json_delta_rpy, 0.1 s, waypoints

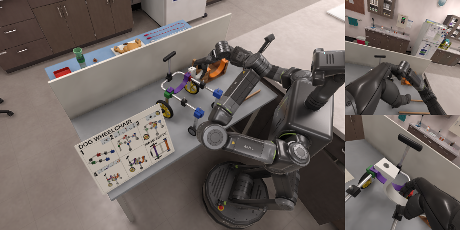R 531 -189 269, -5 23 -97, 97 -23 -10, 22, tips 15 28 124, 23 65 125, 6 65 125, -10 42 56, -22 42 51. L 315 -118 547, -20 -76 -61, -97 25 0, 48, tips 15 -15 124, 24 -79 125, 6 -79 126, -10 -40 66, -22 -39 60. Base. Camera 288 759 1179, 23 -55 -81, -90 -43 3

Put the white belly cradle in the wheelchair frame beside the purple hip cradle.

{"right": {"position": {"x": -7.5, "y": 62.8, "z": -40.0}, "rotation": {"roll": -9.1, "pitch": -1.6, "yaw": -0.1}, "grip": 0.08, "thumb": {"thumb_x": 2.8, "thumb_y": 28.0, "thumb_z": -10.0}, "index": {"index_x": -1.4, "index_y": -13.4, "index_z": -3.9}, "middle": {"middle_x": -0.2, "middle_y": -12.0, "middle_z": -4.9}, "ring": {"ring_x": 0.4, "ring_y": -1.2, "ring_z": 0.9}, "little": {"little_x": 0.4, "little_y": 0.0, "little_z": -0.1}}, "left": {"position": {"x": 0.0, "y": 0.0, "z": 6.0}, "rotation": {"roll": 0.6, "pitch": -0.3, "yaw": -0.1}, "grip": 0.51, "thumb": {"thumb_x": 0.1, "thumb_y": 1.4, "thumb_z": 0.0}, "index": {"index_x": 0.0, "index_y": -0.2, "index_z": 0.0}, "middle": {"middle_x": 0.0, "middle_y": -0.1, "middle_z": 0.0}, "ring": {"ring_x": 0.0, "ring_y": -0.1, "ring_z": 0.1}, "little": {"little_x": 0.1, "little_y": 0.0, "little_z": 0.1}}, "base": {"forward": -0.5, "left": -0.6, "turn_left": 0.0}}
